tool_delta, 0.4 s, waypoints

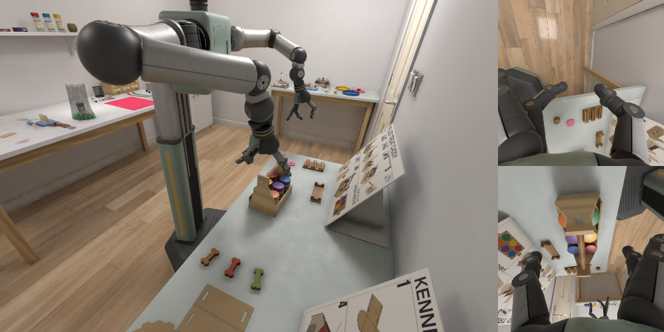R 69 383 639, 17 94 30, -87 0 50, 126, tips 0 -74 146, 23 101 131, 0 73 147, -23 101 131. L 325 393 1200, 34 94 -2, 83 -31 -47, 42, tips 0 30 145, 23 -102 129, 0 -29 146, -23 -101 131. Base. Camera 566, 1 51 86, 100 -2 0

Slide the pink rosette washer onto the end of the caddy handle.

R451495517489508491483t500510500i500503497m500488500r500502498 L500500500500500500501t500500500i500500500m500500500r500497497 B500500500
